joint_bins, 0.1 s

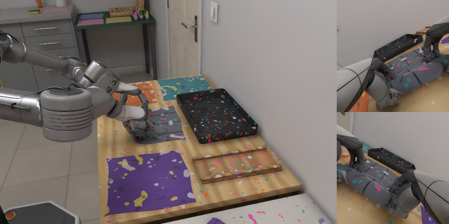R joints 78 52 -83 115 -143 66 -82, 600 -76 823, 14 17 -98, 99 0 14, 35, tips 15 27 134, 25 75 135, 7 81 136, -11 74 131. L joints 43 40 -60 124 15 -84 83, 604 71 823, 13 -17 -98, -99 0 -14, 37, tips 14 -24 133, 25 -77 135, 7 -78 135, -11 -76 132. Torso joints 632. Base. Camera 524 -1008 1427, 17 85 -49, 97 -22 -4

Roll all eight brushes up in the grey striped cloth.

129 128 128 126 132 126 126 49 128 128 128 128 128 129 128 128 128 128 128 128 129 128 129 127 132 127 127 55 128 128 128 128 128 128 128 128 128 128 128 128 128 128 128 128
